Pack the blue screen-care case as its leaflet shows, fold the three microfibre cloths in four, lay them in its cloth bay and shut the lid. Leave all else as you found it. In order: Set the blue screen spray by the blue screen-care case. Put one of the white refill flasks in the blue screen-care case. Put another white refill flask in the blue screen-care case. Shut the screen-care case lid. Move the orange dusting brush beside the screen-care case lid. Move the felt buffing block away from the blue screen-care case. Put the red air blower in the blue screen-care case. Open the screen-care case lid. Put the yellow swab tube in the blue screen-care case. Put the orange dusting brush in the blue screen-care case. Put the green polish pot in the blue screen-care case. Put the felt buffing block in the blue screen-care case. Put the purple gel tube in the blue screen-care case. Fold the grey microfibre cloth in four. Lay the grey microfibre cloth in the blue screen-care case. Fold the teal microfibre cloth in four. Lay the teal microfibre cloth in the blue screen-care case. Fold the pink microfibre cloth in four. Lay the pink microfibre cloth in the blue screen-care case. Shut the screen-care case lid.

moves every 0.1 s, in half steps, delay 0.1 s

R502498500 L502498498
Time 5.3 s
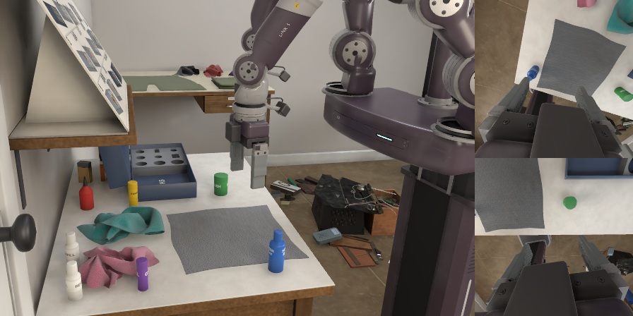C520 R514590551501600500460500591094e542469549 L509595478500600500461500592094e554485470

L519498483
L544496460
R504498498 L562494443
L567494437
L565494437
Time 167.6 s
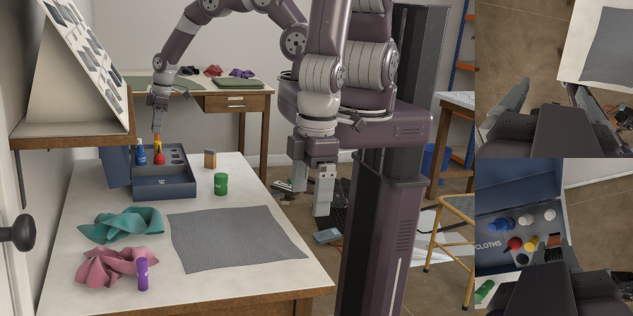C520 R436618626486599496478501598031e487510610 L537591441500600500477500597094e548466456

hold
hold
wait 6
R504502499500502500500
R506508499
R504510499500502500500
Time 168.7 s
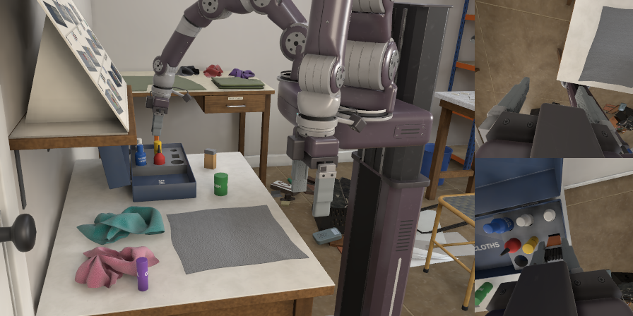C520 R436620627485599496478501598031e487511610 L537591441500600500477500597094e548466456

R502510500
R502508500
R502508500
R502506502
R502506502
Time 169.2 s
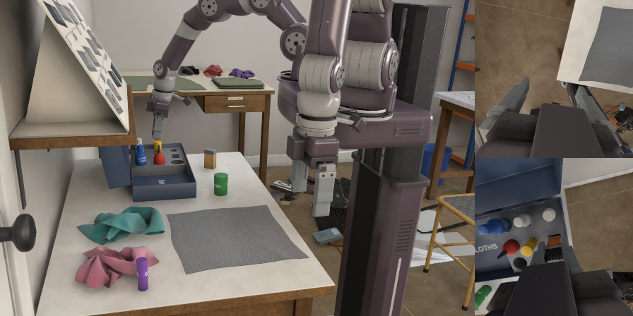C520 R437623626485599496479501598031e486513610 L537591441500600500477500597094e548466456

R502506500
R502506500
hold
hold
hold
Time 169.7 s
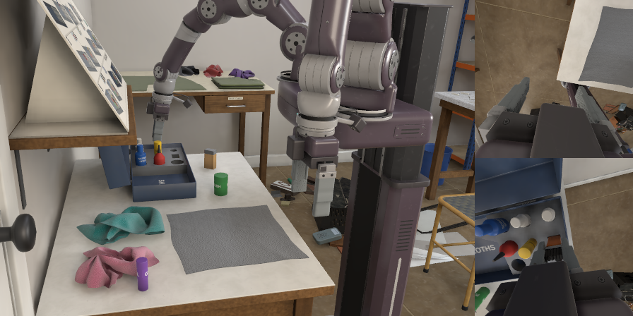C520 R437625627485599496479501598031e486514611 L537591441500600500477500597094e548466456

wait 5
R502506500
R502514500
R502516500
R502516500
R502516500
R502514500
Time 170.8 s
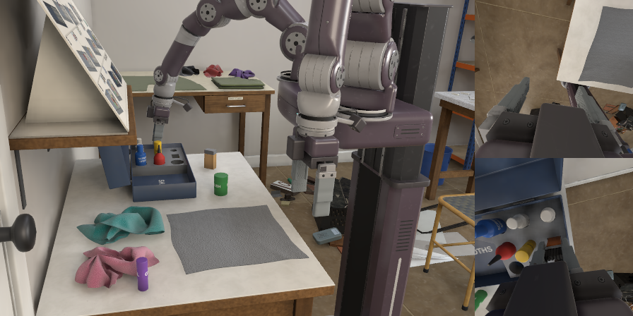C520 R437628627486599496479501598031e485517611 L537591441500600500477500597094e548466456

R502508500
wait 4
R502498500500500500507
hold
hold
hold
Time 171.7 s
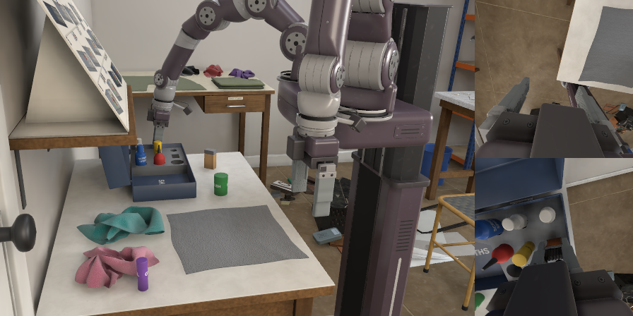C520 R437630626485599496479501598031e485519611 L537591441500600500477500597094e548466456

hold
hold
hold
hold
hold
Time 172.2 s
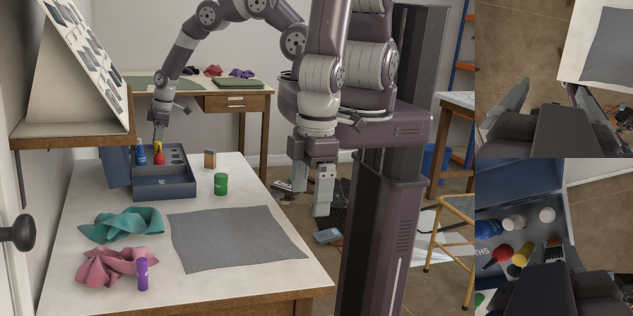C520 R437630626485599496479501598038e485519611 L537591441500600500477500597094e548466456

hold
R504474501502500498500
R506452501502498498500
R508440500502498498500
R510442500501498496500
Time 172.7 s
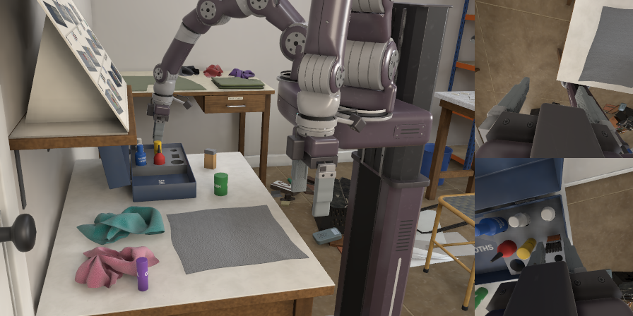C520 R437624627486599497478500598038e486515611 L537591441500600500477500597094e548466456

R512446497501496494500
R516452490501496494503
R529464473
R543476454501500496504
R554488439501500494500
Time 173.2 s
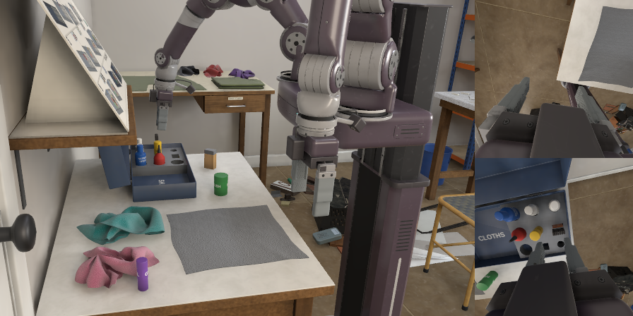C520 R442613623490600498477500597045e489503608 L537591441500600500477500597094e548466456

R560496429501500494503
R562500427
R562500427499500496504
R562500429499500494500
R562500429501500494503
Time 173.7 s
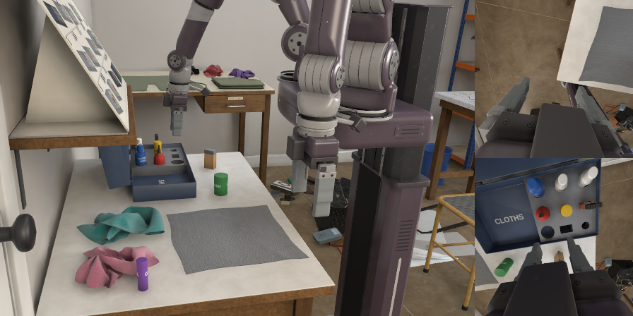C520 R457612605494600499477500597052e495495598 L537591440500600500477500597094e547466456

R562500427
R562500427499500496504
R562500427499500494500
R560502429499500494500
R555508434
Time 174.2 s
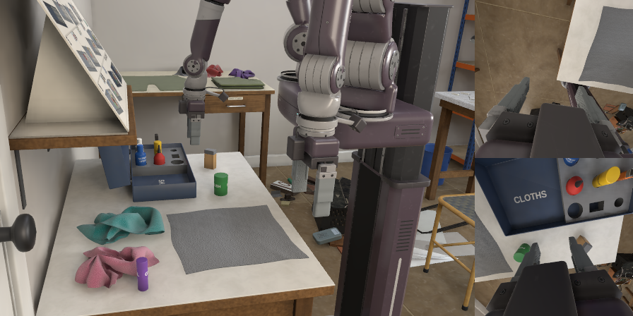C520 R473612586498600500477500597059e499490586 L537591440500600500477500597094e547466456

R551516442500500498503
R546522447
R544524449
R542526452
R542526452
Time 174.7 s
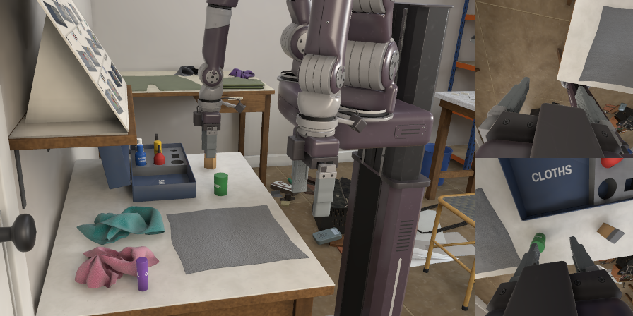C520 R486617571500600501477499597062e502491575 L537591440500600500477500597094e547466456

R544526449
R541524452498500500503
R526516470
hold
hold
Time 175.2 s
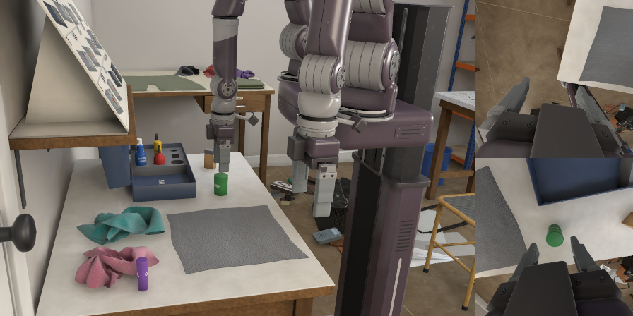C520 R494622561500600500477500597065e503495565 L537591440500600500477500597094e547466456

hold
hold
hold
hold
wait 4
R503516503500500500497e507518505 Le500500498
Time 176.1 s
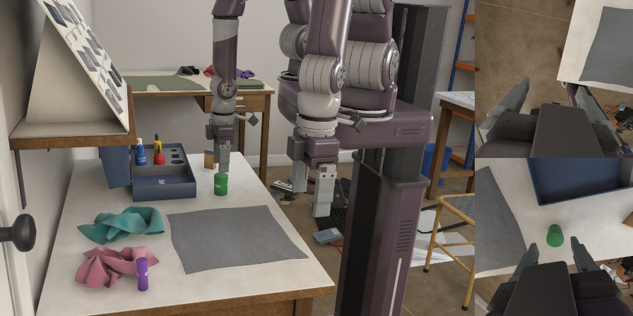C520 R494622561500600500477500597065e503496565 L537591440500600500477500597094e547466456

R503534503e507536505 Le500498498
R503538503500500500497e505540503 Le498500498
R503534503e502534502 Le500500498
R503530503500500500497e498530500
R502524502e500526500 Le503502503
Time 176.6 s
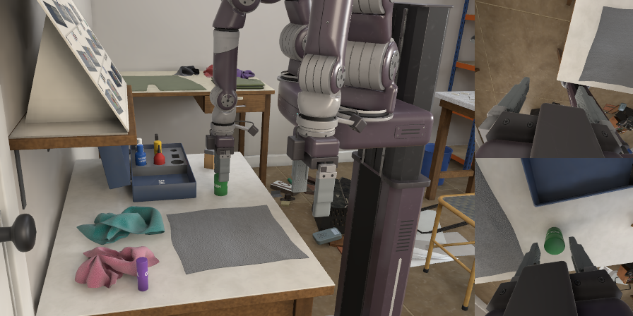C520 R495631561500600500477500597056e504503565 L537591440500600500477500597094e547466456

R500512500
hold
hold
R500500502500500500496e505502503
Re505502503
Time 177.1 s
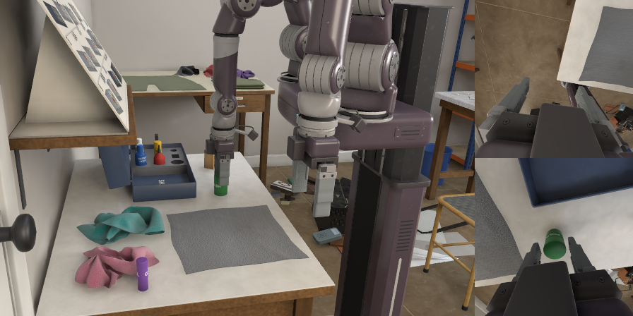C520 R495633561500600500477500597052e504507565 L537591440500600500477500597094e548466456

R502498502500500500496
hold
R502500502500500500496
hold
R500500502500500500496
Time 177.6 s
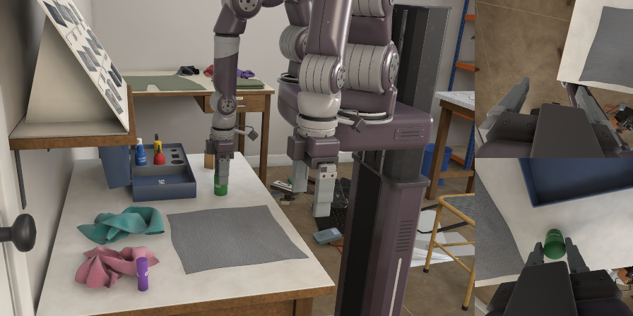C520 R495633561500600500477500597044e505507565 L537591440500600500477500597094e548467457

hold
R502498502498500500496
hold
R500498502500500500496
hold
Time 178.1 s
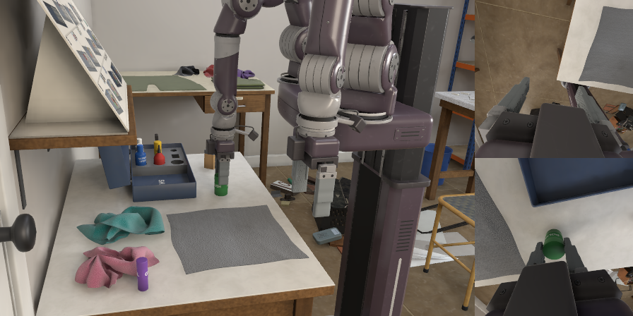C520 R495633561500600500477500597040e505507566 L537591440500600500477500597094e548467457

hold
hold
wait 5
R502476500
R502452502
R500442502
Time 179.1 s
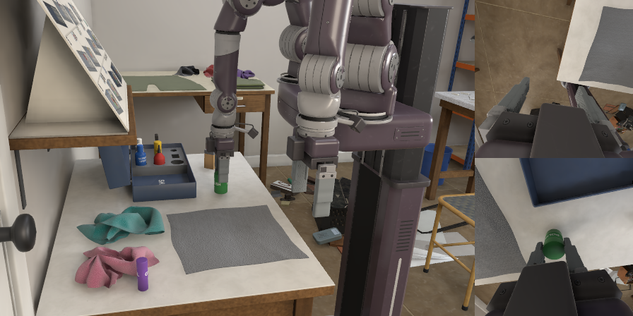C520 R495630561500600500477500597040e505505566 L537591440500600500477500597094e548467457

R500444502
R497448505
R489454513
R472468533500502500500
R456482551500504500500
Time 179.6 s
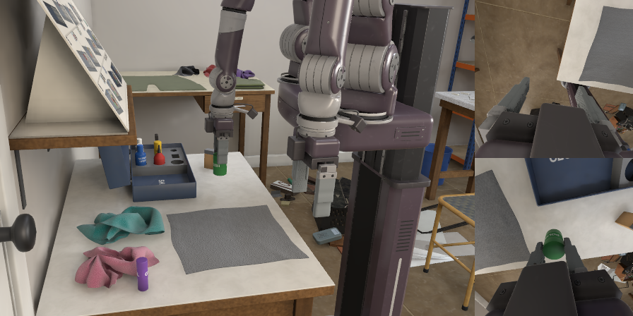C520 R493617563500600500477500597040e511493569 L537591440500600500477500597094e548467457

R443492564500504500500
R440498569502504500500
R438498569502506502500
R439498569
R440498571502504502500
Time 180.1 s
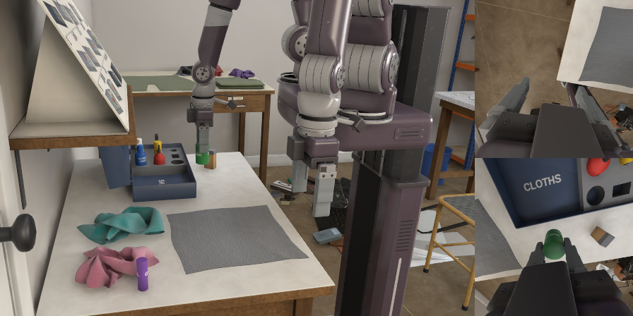C520 R478615579500600499481501598040e505493580 L537591440500600500477500597094e548467457

R440498571502506502500
R439498569
R439500567500504502500
R446504559500504502500
R458512548502504502500
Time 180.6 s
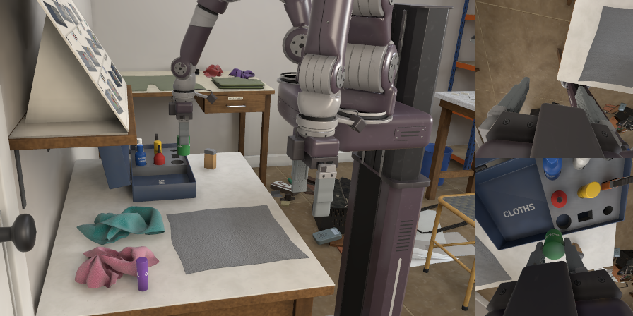C520 R462615597500600499485501599040e498497590 L537591440500600500477500597094e548467457

R475526528
R492534512
R498524502
hold
hold
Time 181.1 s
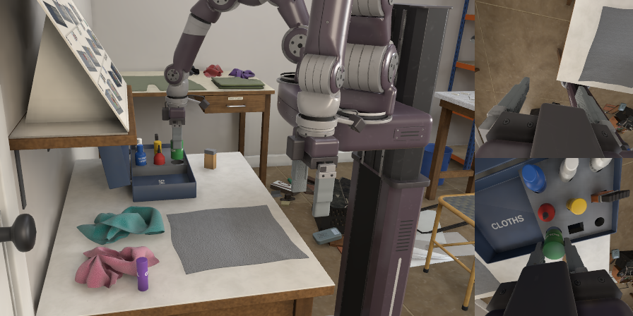C520 R457621602500600500486500599040e493504594 L537591440500600500477500597094e548467457

hold
hold
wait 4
R504502501
R504508501
R502510502
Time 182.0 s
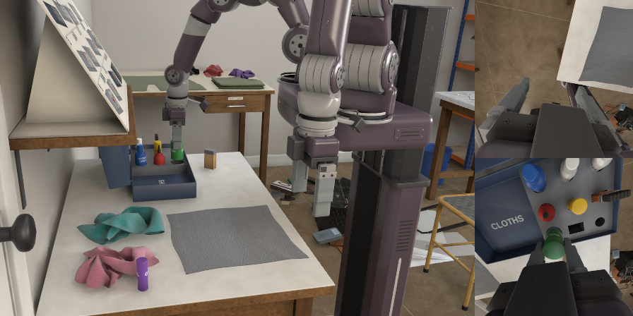C520 R458622602500600500486500599040e493504594 L537591440500600500477500597094e548467457

R502508502
R502506502
R502506500
R502508500
R502508500
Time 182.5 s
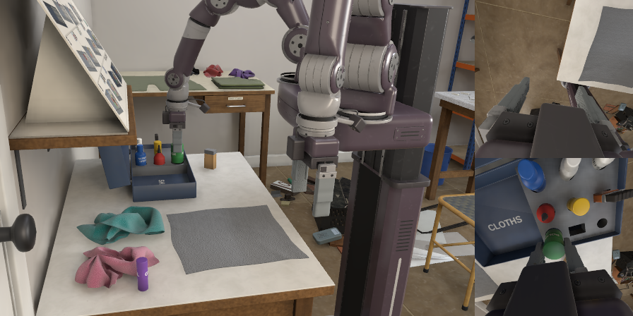C520 R458625602500600500486500599040e492507595 L537591440500600500477500597094e548467457

R502506500
R502504502
R502502502
hold
hold
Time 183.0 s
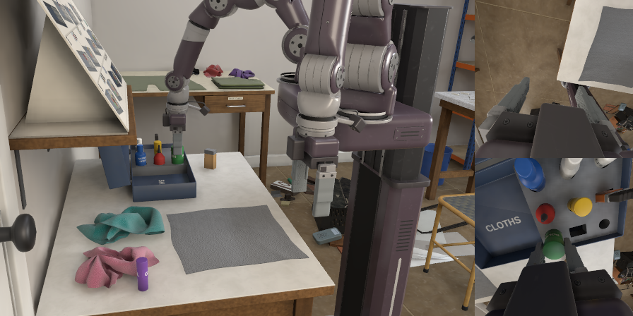C520 R458626602500600500486500599040e491508595 L537591440500600500477500597094e548467457

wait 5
R502506500
R502514500
R502518500
R502516502
R502516502
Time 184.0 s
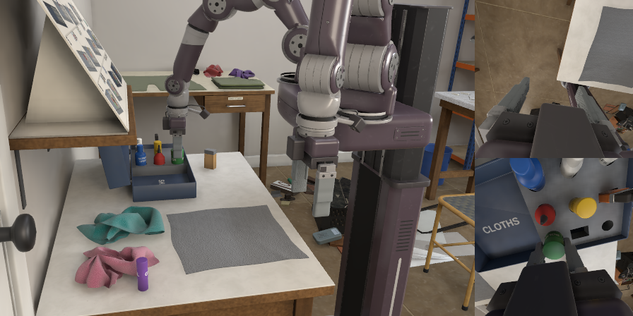C520 R458630602500600500486500599040e490510595 L537591440500600500477500597094e548467457

R500514500
R502508500
hold
hold
hold
R502498500500500500512
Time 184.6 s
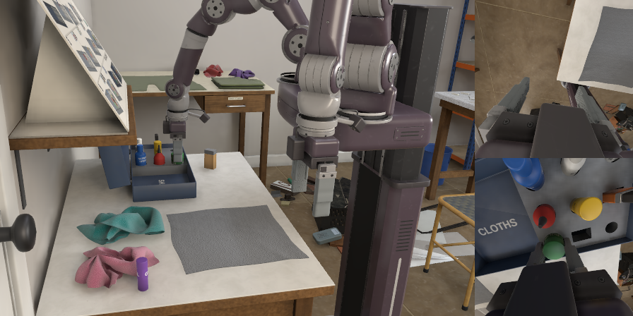C520 R458632602500600500486500599040e489513595 L537591440500600500477500597094e548467457

hold
hold
hold
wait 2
R502478502500504500500
R505456503500508500500
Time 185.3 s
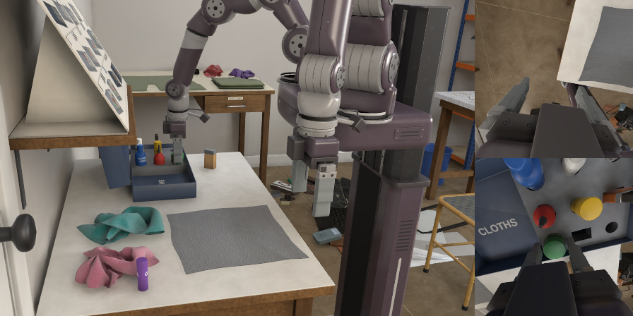C520 R458632602500600500486500599052e489513595 L537591440500600500477500597094e548467457

R507446503498510500500
R509448502498512500500
R513456503500512500500
R520466508500516500497
R536478513500522502497
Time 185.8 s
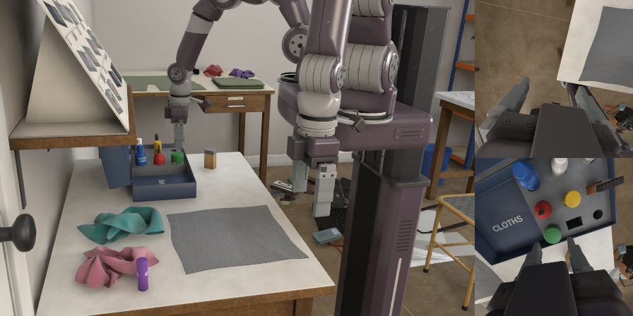C520 R460620602499600500497500600052e494503595 L537591440500600500477500597094e548467457

R547490518501528504500
R554498523501530506500
R557500524501530506500
R556500522501530506500e537490510 Le500500498
R556500522501530506497
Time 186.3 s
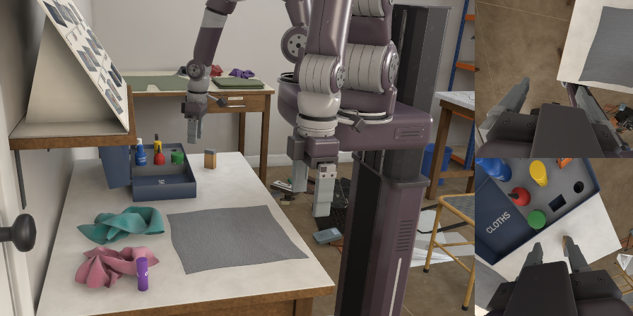C520 R472618608494600501522500597049e502497598 L537591440500600500477500597094e548467457

R556502522501530506500
R554502521501528506500
R534500515503518503500
hold
hold
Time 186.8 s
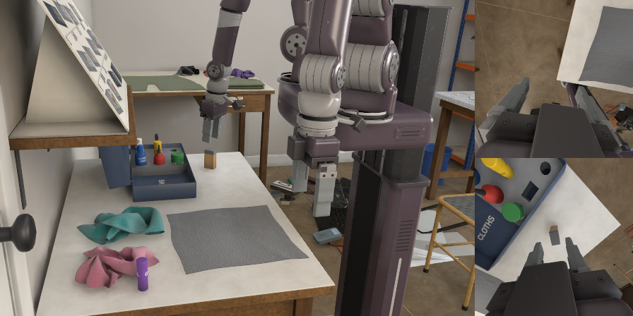C520 R484618612490599504543500590046e510495600 L537591440500600500477500597094e548467457

hold
hold
hold
hold
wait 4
R502516502500500500497
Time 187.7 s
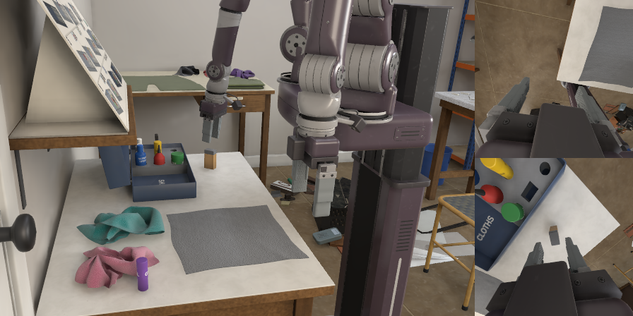C520 R484618612491599505543500590046e509495600 L537591440500600500477500597094e548467457

R502532502500502500500
R500540502500502500497e491538506 Le500500498
R498538502e497540503 Le499500496
R500534502e495532503
R502526500e495526503 Le502502502
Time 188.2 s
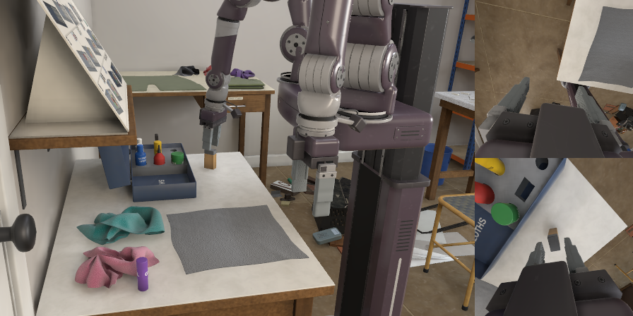C520 R484626612491600504544500590042e507502601 L537591440500600500477500597094e548466456

R502522500e495522503 Le500500500
R500520500e491518504
R502514500e493512504
Re498504502
hold
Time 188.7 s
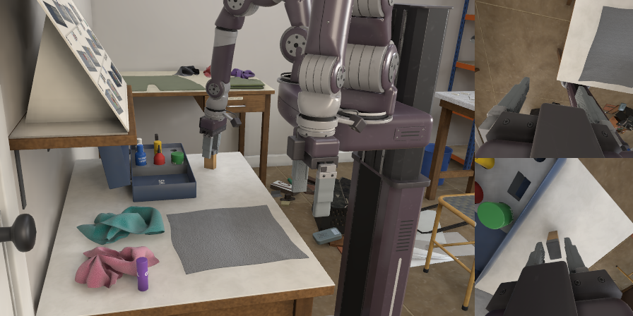C520 R484632612491599505544500590042e505508602 L537591440500600500477500597094e548467457

hold
R500498502500500500496
hold
R500500500500500500496
R502500500500500500496
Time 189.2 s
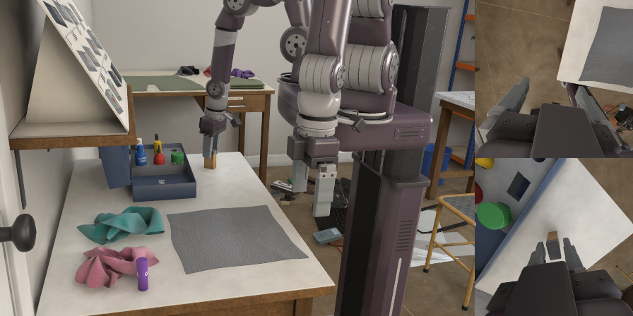C520 R484632613491599505544500590036e505508603 L537591440500600500477500597094e548467457

R502498500500500500496
R502498500500500500496
R502498500500500500496
R500498502500500500496
R500498502500500500496
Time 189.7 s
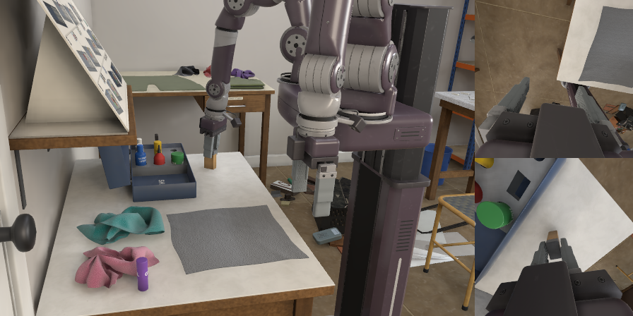C520 R484632612491600505544500590026e506508602 L537591440500600500477500597094e548467457

R500500500500500500496
R502500500500500500496
R502500500500500500496
hold
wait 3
Re486496509
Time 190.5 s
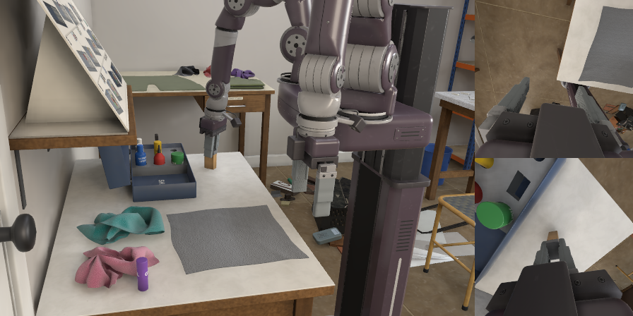C520 R484632612491600505544500590022e506508602 L537591440500600500477500597094e548467457

Re484496510
Re486496509
Re487496507
Re487496507
R500488502500502502500e493486506 Le502500500
R500466502500506502500e506470499
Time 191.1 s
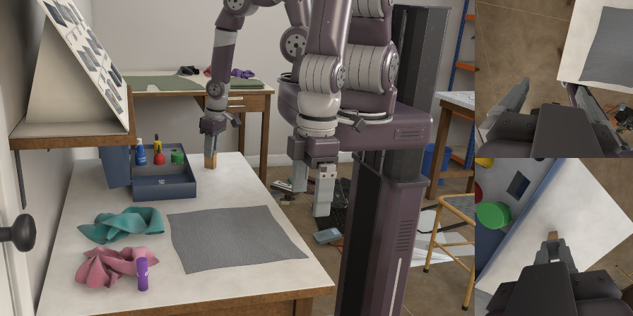C520 R484632612491600505544500590022e505508602 L537591440500600500477500597094e548467457

R500448500500508500500e520456489 Le498500500
R502442500500510500500e528456486
R502444500500510500500
R496446501500510498500
R488456503498512498500
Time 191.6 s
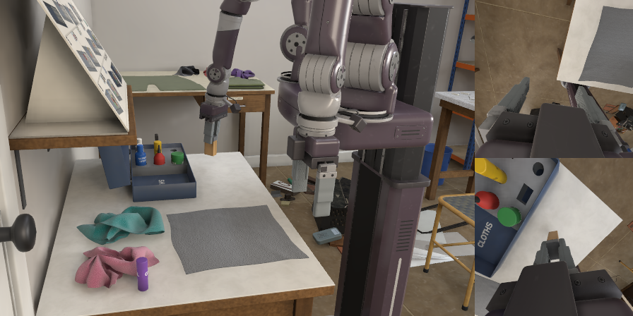C520 R484619612491599506551500586022e510497600 L537591440500600500477500597094e547466456

R480470502498520500500
R470482505500528500500
R462490504500532500500
R456496506500534500500
R456498506500534502500
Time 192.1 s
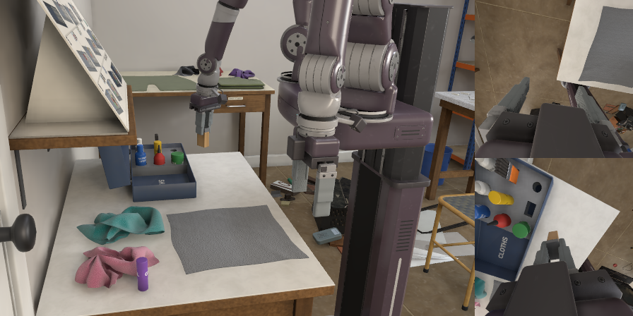C520 R476613613493600507569500572022e510493598 L537591440500600500477500597094e548466456

R456498506498534502500
R456498506498532502500
R456498506500532500500
R456496506500534500500
R458498505500534500500
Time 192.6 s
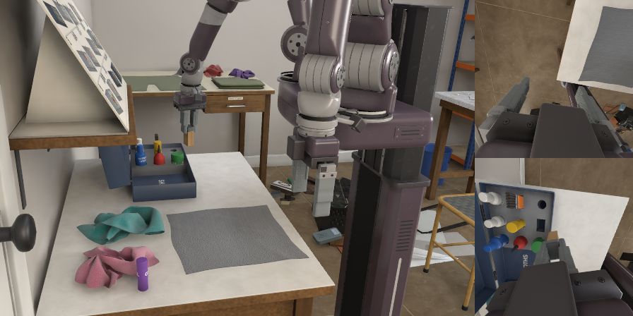C520 R464613615495599509588500548022e504497598 L537591440500600500477500597094e548466456

R458498505500534502500
R464504504500528502500
R472514502498520502500
R484526502498512500500
R494534501500506500500
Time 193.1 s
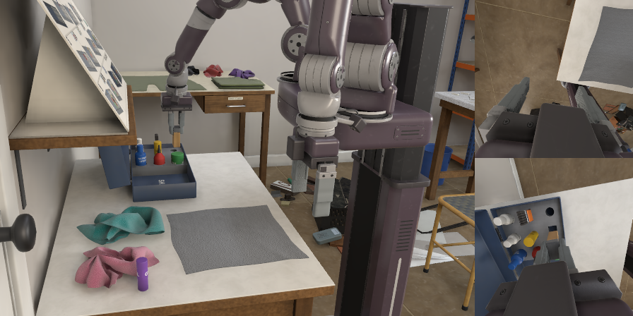C520 R454615616497600509597500524022e498502598 L537591440500600500477500597094e548466456

R500532502
R502516502
hold
R504498499
hold
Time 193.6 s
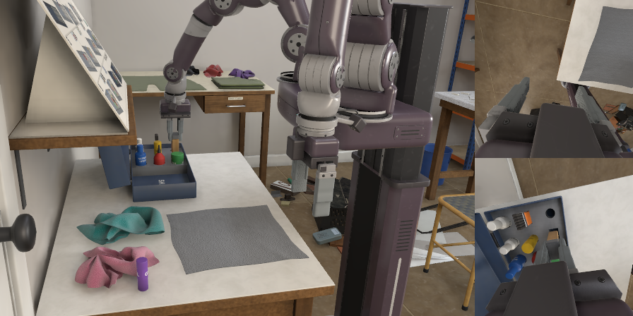C520 R454620616498599510597500523022e495507599 L537591440500600500477500597094e548466456

hold
hold
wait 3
R500502502
R501508504
R501510504
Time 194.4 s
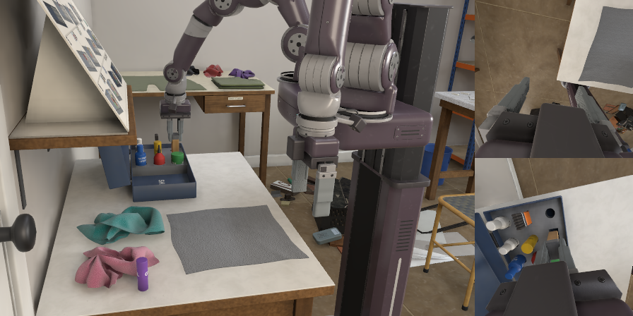C520 R454621616498599510597500523022e495508599 L537591440500600500477500597094e547466456

R502508502
R502506500
R502508500
R502508500
R502508502
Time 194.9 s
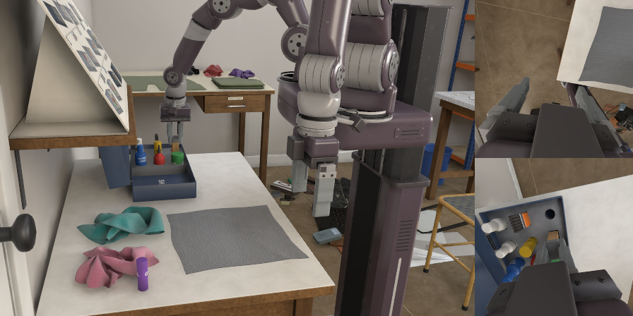C520 R454624616498600510597500523022e494510599 L537591440500600500477500597094e548466456

R502506502
R502506502
hold
R502500500
hold
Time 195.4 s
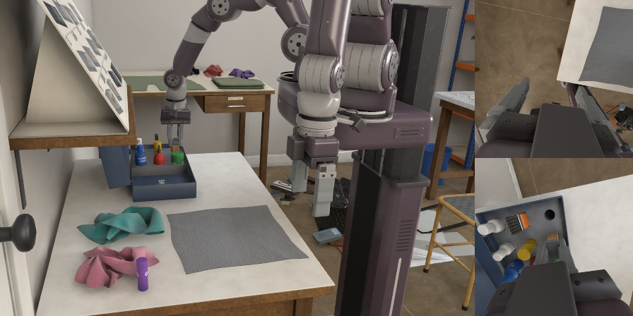C520 R454626616498599510597500523022e494511599 L537591440500600500477500597094e548466456

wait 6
R502506500
R502512500
R502516502
R502516502
R502518502
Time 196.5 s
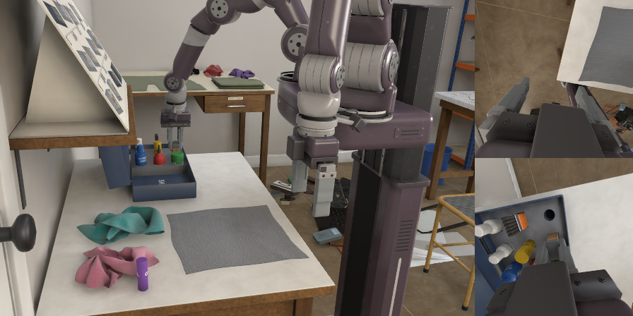C520 R454629616498600510597500523022e493513599 L537591440500600500477500597094e548466456

R502514500
R502508500
hold
hold
R502498500500500500510
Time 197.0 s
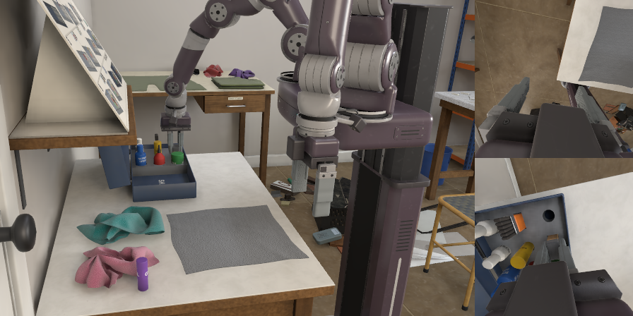C520 R454631616498599510597500523022e492516600 L537591440500600500477500597094e548466456

R502498500500500500507
hold
hold
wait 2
R502476502500496500500
R502450502500490500500
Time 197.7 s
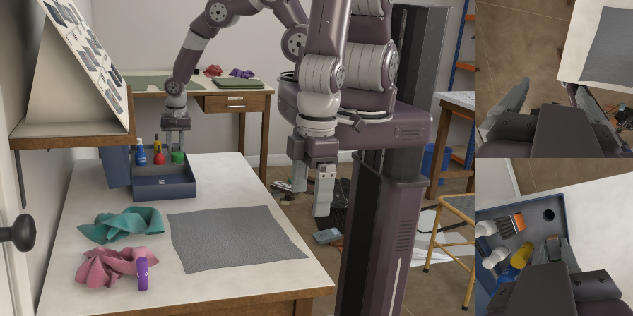C520 R454631616498599510597500523029e492516600 L537591440500600500477500597094e547466456

R502438500500488500500
R503440497500488500500
R503448493500490500500
R503456487500488500500
R503466479500480500500
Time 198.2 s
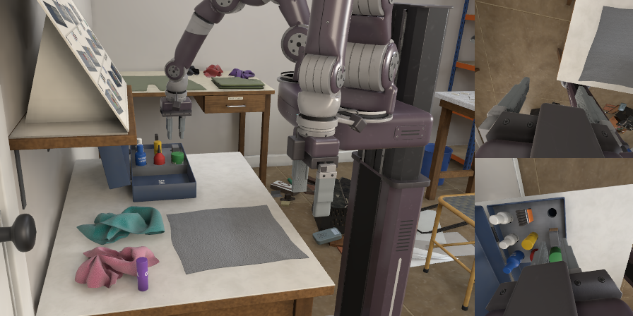C520 R454618616496599510595500532029e496505598 L537591440500600500477500597094e547466456

R504476470500470502503
R506484462500466502500
R507490457500466502500
R506494454502466502500e513494475
R506494454502466502500
